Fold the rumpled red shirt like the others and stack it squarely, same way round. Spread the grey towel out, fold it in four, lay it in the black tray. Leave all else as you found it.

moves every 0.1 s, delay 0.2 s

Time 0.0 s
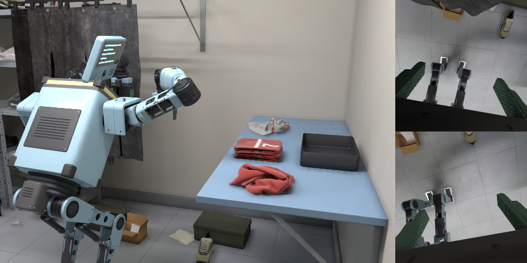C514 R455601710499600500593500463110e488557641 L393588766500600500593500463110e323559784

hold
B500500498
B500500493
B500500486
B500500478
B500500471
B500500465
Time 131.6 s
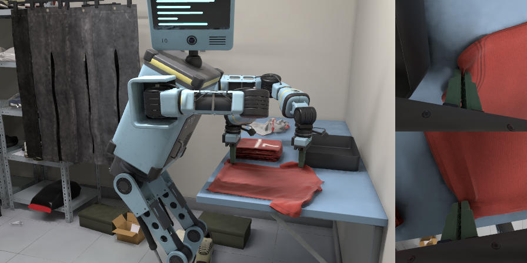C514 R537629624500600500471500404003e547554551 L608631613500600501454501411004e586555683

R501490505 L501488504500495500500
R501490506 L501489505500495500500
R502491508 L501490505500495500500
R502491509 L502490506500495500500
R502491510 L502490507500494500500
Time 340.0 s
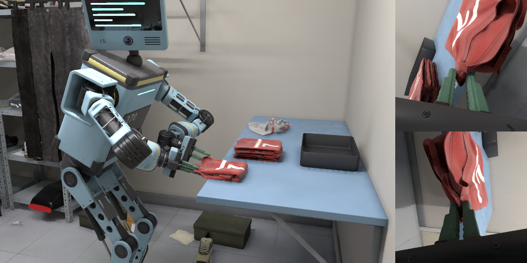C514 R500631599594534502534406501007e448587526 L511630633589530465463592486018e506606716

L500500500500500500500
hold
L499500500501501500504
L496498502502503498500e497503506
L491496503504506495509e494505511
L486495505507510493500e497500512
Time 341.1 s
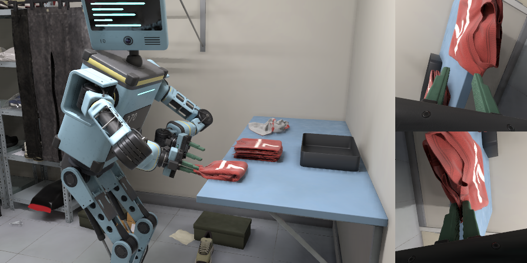C514 R500631599594534502534406501007e448587526 L503627636584523451476597504043e505605724

L494500502503504497500e497501508
L497503501502502498526
L499511500
L501520499500500500532
L502523498
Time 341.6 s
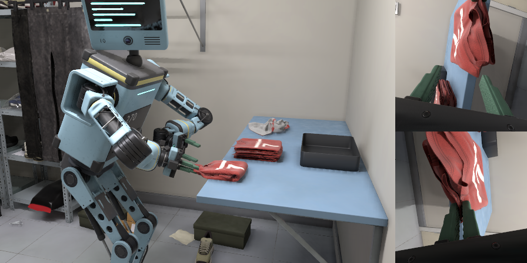C514 R500631599594534502534406501007e448587526 L500627637581521445483598512077e504606727

L503523497500500500512e497504497
L509519494e501500496
L516514490e503498496
L519508489e505496495
L518504489
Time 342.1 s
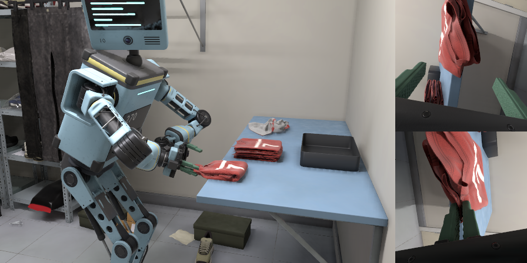C514 R500631599594534502534406501007e448587526 L503639635581521445483598512108e503607725

L518501488
L518500487
L518500487
L518500487e507493492
L515500489
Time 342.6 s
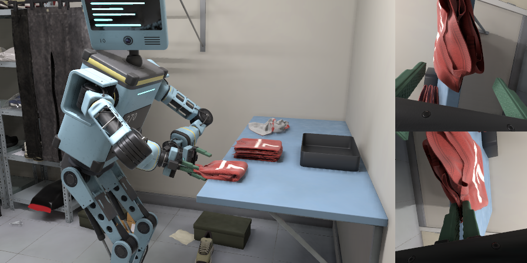C514 R500631599594534502534406501007e448587526 L513640628581521445483598512108e505605722

L511499492
L505500496
hold
L500500500
hold
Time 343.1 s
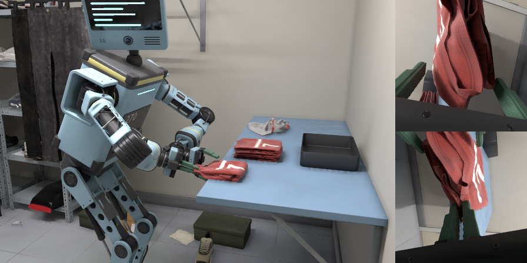C514 R500631599594534502534406501007e448587526 L519640624581521445483598512108e507603720

hold
L502499498
L503497497
L504495496
L504493496500501500492
L502493498
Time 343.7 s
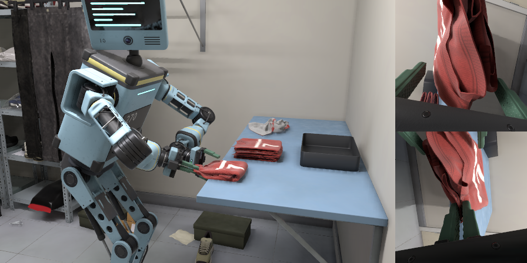C514 R500631599594534502534406501007e448587526 L520639623581521445483598512108e508603719

L499493501500500500484
L496492502
L494492502500500500485
L493493503
L494493504500500500479
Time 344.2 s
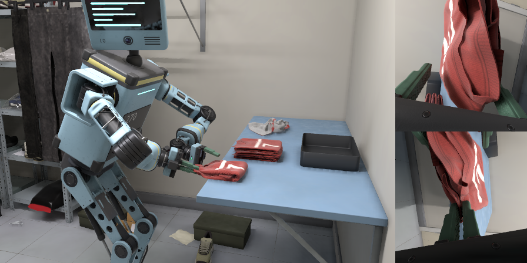C514 R500631599594534502534406501007e448587526 L519635623580521444483598512078e508602720

L494493504e502497501
L495493503499500500482
L497494502
L498495501
hold
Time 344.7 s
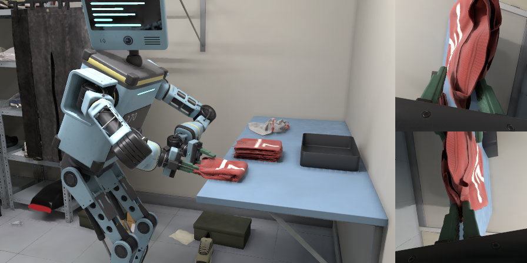C514 R500631599594534502534406501007e448587526 L516632625580521444483598512045e509601720

hold
L500500500
hold
L500500501500500500495
L500501501
L499502501501500500485
L498502501
L498503501500499500490
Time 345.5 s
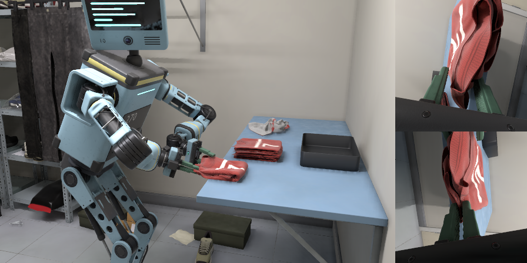C514 R500631599594534502534406501007e448587526 L516631625580521444483598512034e509601721

L498503502
L498503502500500500490
L498504502500500500490
L499504501500500500494
L499503501500500500494
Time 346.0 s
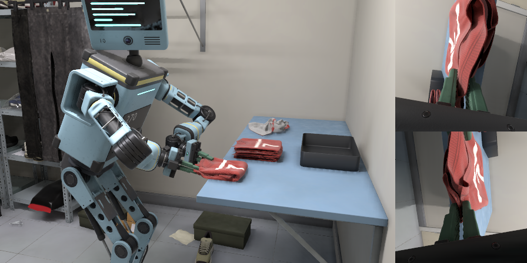C514 R500631599594534502534406501007e448587526 L515632626581521445483598512012e508602721

L499502501
hold
hold
hold
hold
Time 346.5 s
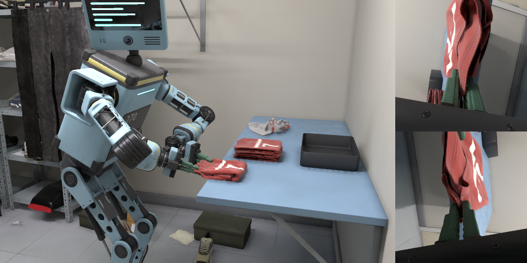C514 R500631599594534502534406501007e448587526 L514634626581521445483598512009e507603721

hold
R500498500500500499504
R501497500500500499515
R501496500
R502496501
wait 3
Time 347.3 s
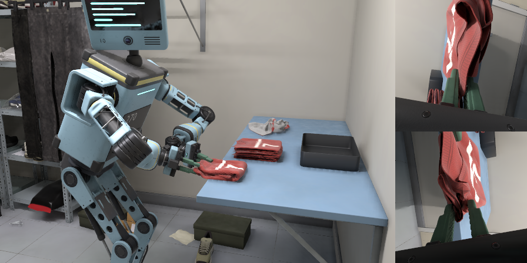C514 R500630599594533502533406501022e448586526 L514634626581521445483598512009e507603721

R492498500501499497512
R485496500501499494535
R481496501501500492500
R481498501500500491540e482521499
R487507500500500494529e477523499
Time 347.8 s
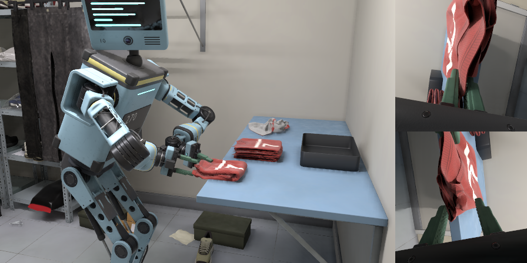C514 R495628600596526503526404500057e445589525 L514634626581521445483598512009e507603721

R494516500500500498533e480519500
R500520500500500499500
R505521499500500500510
R514517498
R522512497
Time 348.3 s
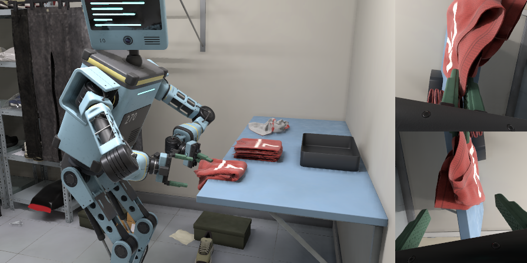C514 R493636599598521503521402500110e437598526 L514634626581521445483598512009e507602721

R525506497e511494502
R524502497e512493502
R524500497e510493501 L500500500
R523500497e508494502
R519499499
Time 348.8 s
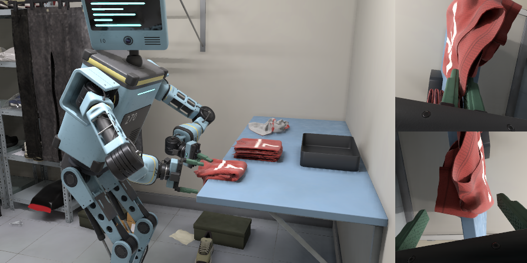C514 R505640598598521503521402500110e442596527 L514634626581521445483598512009e507603721

R514500499
R508500499
hold
hold
hold
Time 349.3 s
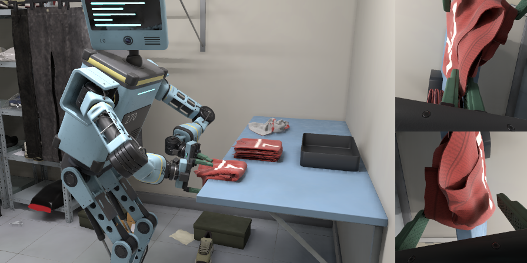C514 R512639597598521503521402500110e444595528 L514634626581521445483598512009e507603721

hold
hold
R499501500500500498500
R497502501500500496500
R496503501500500494500
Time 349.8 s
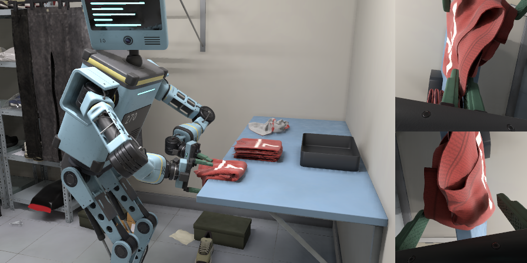C514 R512639597598521503521402500110e444595528 L514634626581521445483598512009e507603721

R496503501500500493500
R497503501500500493500
R498503500500500493500
R499503500500500494500
R499503500500500496500
